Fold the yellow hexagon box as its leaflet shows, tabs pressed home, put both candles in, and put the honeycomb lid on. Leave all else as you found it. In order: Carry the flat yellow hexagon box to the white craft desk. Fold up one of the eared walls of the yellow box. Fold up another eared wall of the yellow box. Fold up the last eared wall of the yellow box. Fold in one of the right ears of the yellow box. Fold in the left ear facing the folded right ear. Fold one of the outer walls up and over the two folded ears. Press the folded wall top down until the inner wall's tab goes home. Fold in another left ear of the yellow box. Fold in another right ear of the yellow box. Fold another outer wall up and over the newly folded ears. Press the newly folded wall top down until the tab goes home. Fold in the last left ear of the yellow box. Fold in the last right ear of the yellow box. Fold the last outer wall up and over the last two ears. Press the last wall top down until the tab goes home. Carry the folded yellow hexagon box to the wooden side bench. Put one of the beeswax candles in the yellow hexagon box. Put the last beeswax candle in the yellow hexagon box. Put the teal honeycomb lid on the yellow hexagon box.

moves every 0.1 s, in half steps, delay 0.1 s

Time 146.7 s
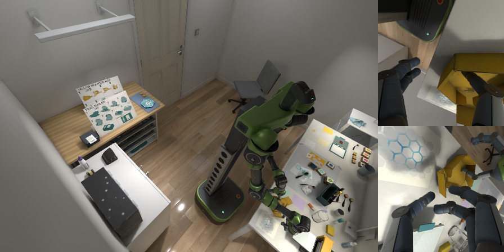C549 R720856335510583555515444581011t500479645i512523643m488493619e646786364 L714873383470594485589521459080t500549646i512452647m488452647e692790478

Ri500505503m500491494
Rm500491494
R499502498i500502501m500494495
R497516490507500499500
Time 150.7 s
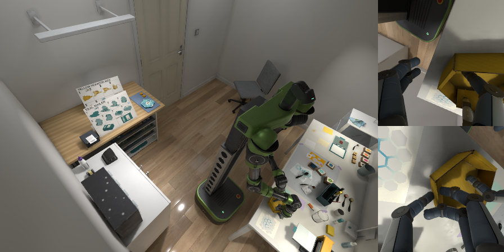C549 R724871357505596529518471594000t500479645i512504640m488480610e644788377 L714873383470594484588521459081t500549646i512452647m488452647e692791478

hold
R499504498493500501500
R500510500489500502500
R500518500486498502500
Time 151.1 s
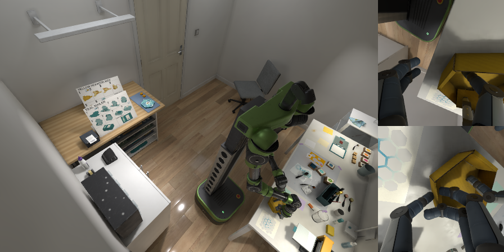C549 R724871357505596527518472594000t500478644i512503640m488480610e644788377 L714873383470594484588521458081t500549646i512452647m488452647e692791478

R498524501489498502500t500502502m500499500
R497526500t500502504m500499502 Lt500504500
R499528498497500503500t500503504m500498504 Lt500503500
R497528497t500507502i500490493m500497503 Lt500502500
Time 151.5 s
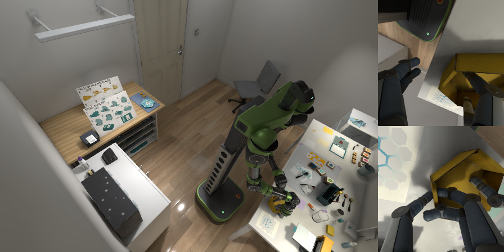C549 R724873357505598520517479596000t500476647i512498637m488480607e645788378 L713873383470594484588521458082t500551645i512452647m488452647e692790478

R497526497t500510499i500489493m500497503
Rt500513494i500489492m500497503 Lt500501500
R496524495
R496510495
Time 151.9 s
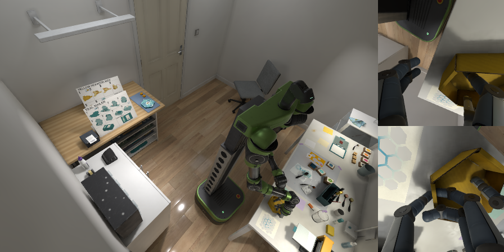C549 R725873357505598518517482597000t500476648i512497637m488479606e645788379 L713873383470594484588521458083t500551645i512452647m488452647e692790477

R496496495 Lt500500501
R496494495 Lt500500501
hold
Rt500506497m500502503
